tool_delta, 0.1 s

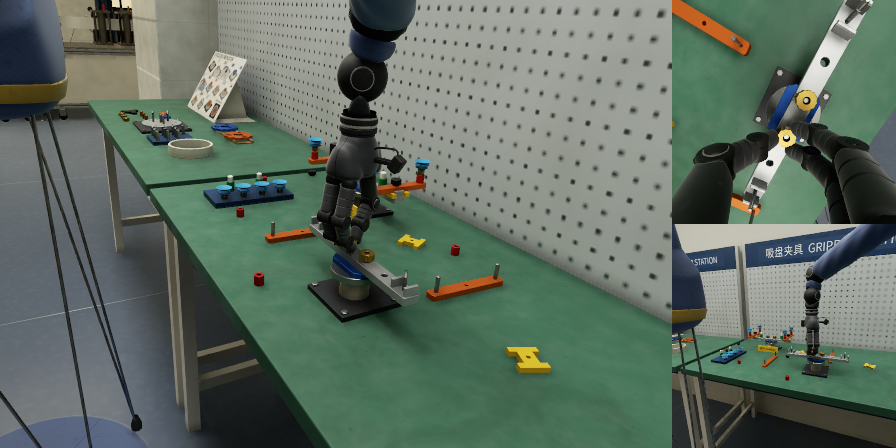R 46 340 782, 0 100 0, -60 0 -80, 9, tips 0 -17 176, 15 17 178, -15 12 177. Base. Camera 446, 2 38 92, 100 -6 0

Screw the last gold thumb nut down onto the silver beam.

R502501499501500547491t500542473i500464481m500473484 B500500500
